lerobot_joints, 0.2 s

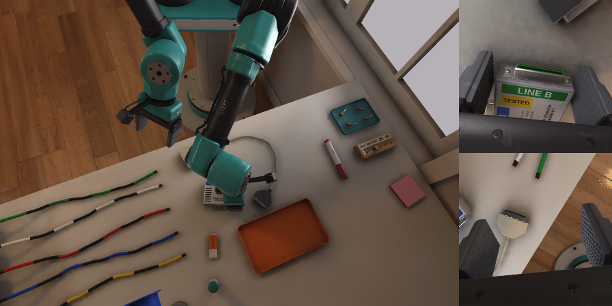R joints -14 39 114 -81 37 -67, 674 -145 158, 41 -22 -89, -51 -86 -3, 84. L joints -15 74 54 -29 63 -61, 808 60 21, 0 11 -99, 100 -4 0, 78. Camera 996 6 821, -36 5 -93, 3 100 4
{"right_j1.pos": -14.0, "right_j2.pos": 39.2, "right_j3.pos": 114.4, "right_j4.pos": -81.5, "right_j5.pos": 36.8, "right_j6.pos": -66.5, "right_grip.pos": 89, "left_j1.pos": -15.4, "left_j2.pos": 74.1, "left_j3.pos": 53.7, "left_j4.pos": -29.1, "left_j5.pos": 62.9, "left_j6.pos": -61.0, "left_grip.pos": 83}

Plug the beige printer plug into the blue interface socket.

{"right_j1.pos": -16.3, "right_j2.pos": 44.7, "right_j3.pos": 109.7, "right_j4.pos": -76.0, "right_j5.pos": 40.8, "right_j6.pos": -61.0, "right_grip.pos": 89, "left_j1.pos": -13.8, "left_j2.pos": 72.8, "left_j3.pos": 53.6, "left_j4.pos": -20.5, "left_j5.pos": 60.0, "left_j6.pos": -67.1, "left_grip.pos": 83}
